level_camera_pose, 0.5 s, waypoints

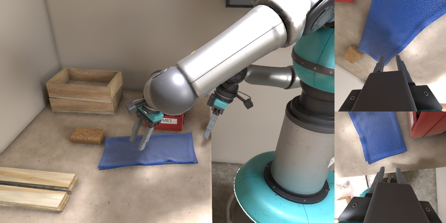R 138 583 786, -31 95 -7, 34 17 92, 33. L -98 566 710, -35 94 1, 69 26 -68, 33. Camera 647, 0 54 84, 100 0 0
R535646446469595493534517592033 L475641428465594501569526432033

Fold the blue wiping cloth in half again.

R544647465477597504558511581033 L498643437474596497590523463033
